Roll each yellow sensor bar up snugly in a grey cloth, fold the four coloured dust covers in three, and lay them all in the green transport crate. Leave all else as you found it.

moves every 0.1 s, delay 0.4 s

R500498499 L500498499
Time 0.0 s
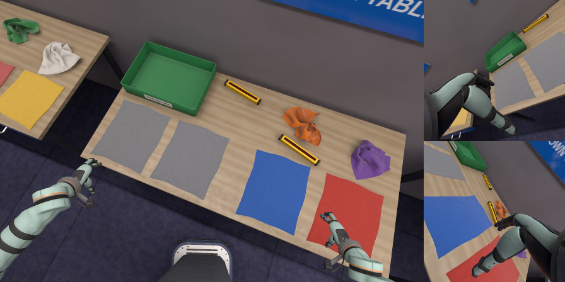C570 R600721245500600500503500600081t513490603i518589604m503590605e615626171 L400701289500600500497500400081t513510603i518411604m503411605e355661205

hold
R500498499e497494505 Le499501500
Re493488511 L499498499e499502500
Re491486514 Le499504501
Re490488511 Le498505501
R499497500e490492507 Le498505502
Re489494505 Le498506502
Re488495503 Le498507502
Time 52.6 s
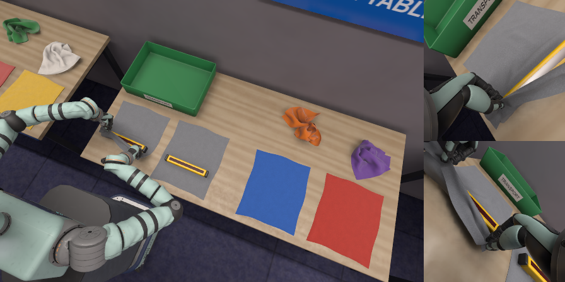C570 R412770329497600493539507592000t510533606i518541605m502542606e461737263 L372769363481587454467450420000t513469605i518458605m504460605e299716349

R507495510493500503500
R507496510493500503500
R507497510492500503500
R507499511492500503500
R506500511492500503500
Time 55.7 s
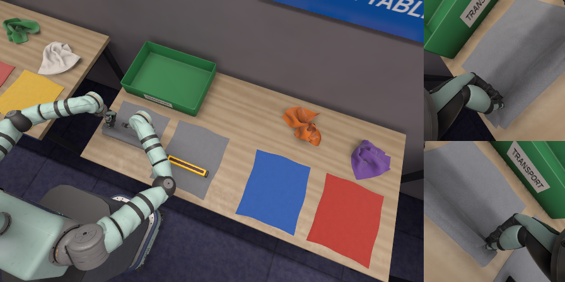C570 R423771348478583449532556577000t510533606i518541605m502542606e454725284 L374771368478583448468444424000t513469605i518458605m504460605e306716348

R500502501499500500500 L500502501
hold
hold
hold
R501500500 L500500501
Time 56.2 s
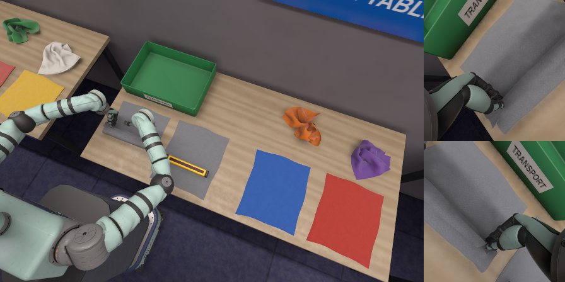C570 R424772350477582447531557576000t510533606i518541605m502542606e452725285 L375773370477582447469442425000t513469605i518458605m504460605e308716348

R502500501501500499500 L501500502
R502501503 L501500503
R502502504 L501501504500500499500
R502502503 L501502504
R501502502 L501502503
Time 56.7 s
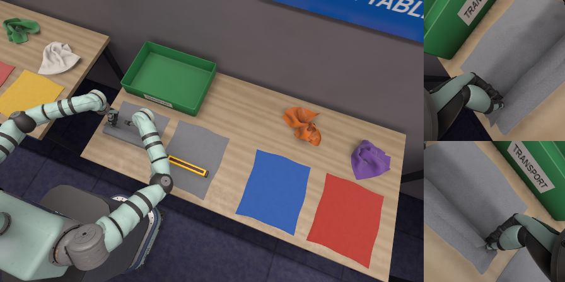C570 R424773351478582447531558575000t510533606i518541605m502542606e451725286 L376773371477582447469442425000t513469605i518458605m504460605e309716348

R501504501 L501503502501500500500
R501505501 L500504501
R501504500 L500504500
R500502500 L500503500
R499501499
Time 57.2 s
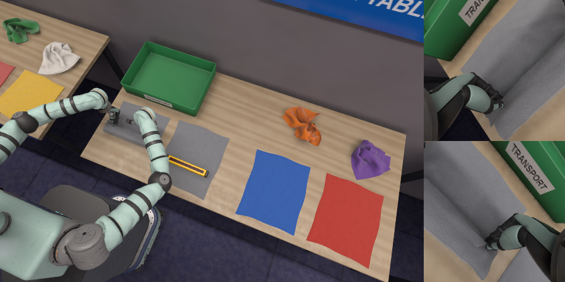C570 R425774353478582447532557576000t510533606i518541605m502542606e450725287 L377774374478582447468442425000t513469605i518458605m504460605e311717347

hold
hold
hold
R500497499t504521493i499489495m502495497 L499498499t504470485i497519490m501509495
R500496499500499500500t503509497i500498499m501501499 L499497499t502483493i499507496m500500498
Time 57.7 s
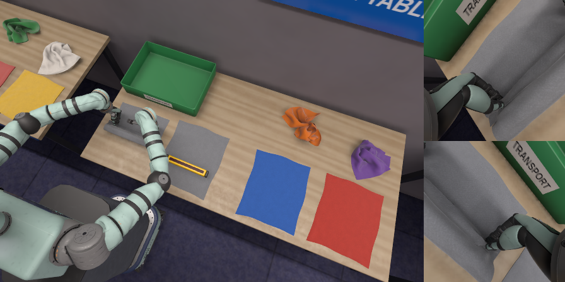C570 R426777354478582447532557576000t510533606i518541605m502542606e449726287 L377777374478582447468443424000t513469605i518458605m504460605e312718347

R500496499t503497498i501510501m501508499 Lt500500498i500493499m500489500
R500496499t504492499i502512501m501510500 L499497499t500506500i499487501m500487501
Rt504491498i501515500m501510499 L499496499t499509500i499489499m501487500
R499496499t501492499i500508499m500506500 L499496499i499492500m501493500
Rt500496500i500502499m500502500 Li500498500m501498500
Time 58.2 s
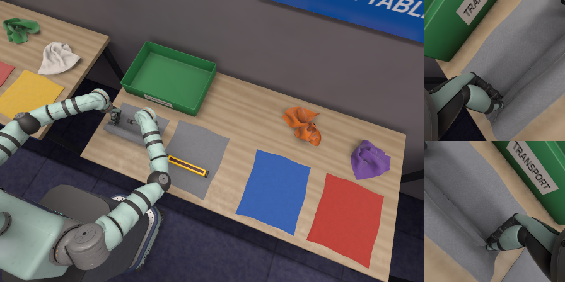C570 R426776354478582447531557576000t510533605i517543606m503545605e449726287 L377776374478582447468443424000t513468604i518456605m503457605e312718347

Lt500502500
Ri500498500 Lt500499500i500499500m500499500
Lt501494499i500502499m500501499
R500498499t500496500i500503500m500504500 L500497499t501492499i500503499
R499494501503501500500t500491500i500509500m500509500 L501493500502499498500t501500500i500498500m500497500
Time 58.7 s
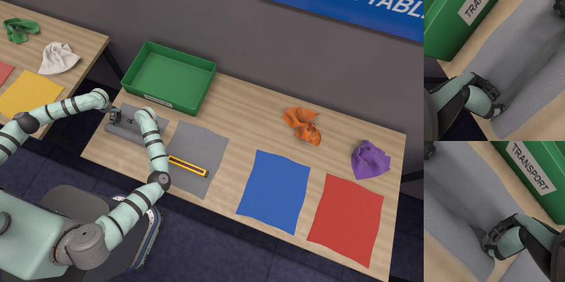C570 R426775354478582447531557576017t513525604i518555605m503554605e449725288 L377775374478582447468443424018t512476604i518445605m504446605e312717347

R499489503506503501500t500486500i500515500m500514500 L502488502504498495500t500515501i500487501m500487501
R499485502509503500500t500483500i500517500m500516500 L501485501506498494500t499524501i500480501m500484501
R498483500511502499500 L500483499509498493500t499521500i500483500m500484500
R497484496513501497500 L498483496512499493500t500513500
R497486493514500494500 L496486493514500494500t500506500
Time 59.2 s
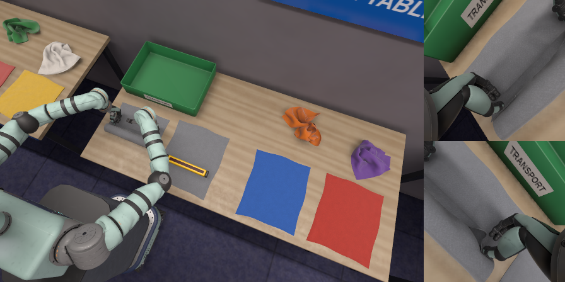C570 R425774355478584450532555577027t513520604i518559605m503559605e450725287 L377774375480583449468445423013t513471603i518446605m504445605e311717347

R497489491514500494500 L496489491514500494500
R496492491514500495500 L497492490514500494500
R494495491515500495500 L499495490513500494500
R493497492515500496500 L499497489513500493500
R491497492514500497500 L499497488513500492500
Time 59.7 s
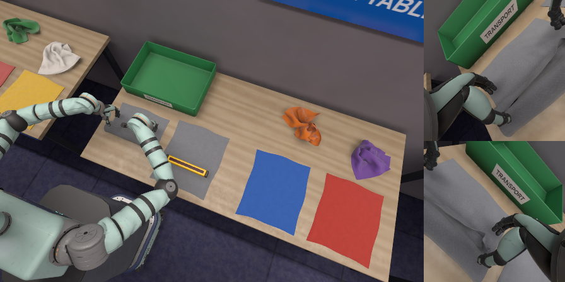C570 R424766354483595474537530588056t513505604i518574605m503573605e457727279 L377766374494595470464470412056t513495604i518426605m504427605e298716348

R489497492514500497500 L500497487513500492500
R487498492515500497500 L501498486512500491500
R487499492515500498500 L502499486511500491500
R489499493512500499500 L501499488510500493500
R491499495509500499500 L501499491507500495500
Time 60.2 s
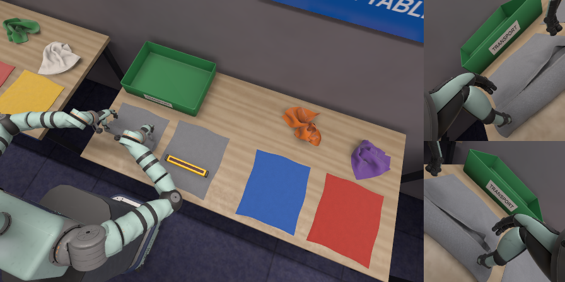C570 R421765351490600499538504592056t513505604i518574605m503573605e460732271 L377765369506600493462496408056t513495605i518426605m504427605e291720346

L501499495503501497500
hold
hold
hold
R499498498
